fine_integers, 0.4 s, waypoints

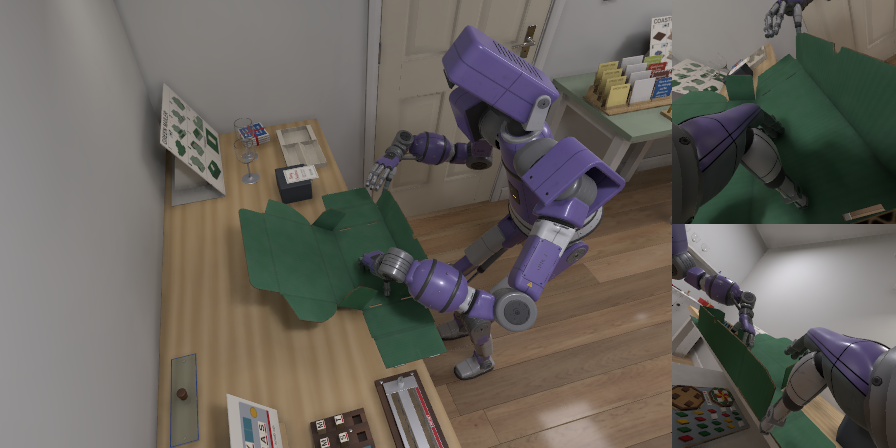R 374 -237 873, 51 52 -69, 48 50 73, 96, tips 15 -12 123, 21 106 124, 4 106 125, -13 107 122. L 486 76 815, 1 -2 -100, -13 99 -2, 96, tips 16 11 123, 21 -101 125, 5 -99 124, -12 -102 122. Base. Camera 781 787 1820, -17 -68 -71, -97 26 -2
37398,-23737,87305,9882,24419,10454,9600,1544,-1184,12315,2094,10555,12426,444,10618,12490,-1251,10701,12154,48633,7590,81460,-2009,31271,-357,9565,1550,1059,12343,2131,-10083,12541,525,-9929,12378,-1213,-10207,12177,0,0,0

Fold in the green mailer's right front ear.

41004,-19565,87659,8837,25175,10671,9600,1544,-1205,12367,2100,10608,12429,447,10620,12486,-1256,10666,12164,48542,7873,79853,-2040,31435,-91,9234,1456,609,12458,2128,-10122,12531,410,-10067,12562,-1217,-10207,12174,4,-8,1
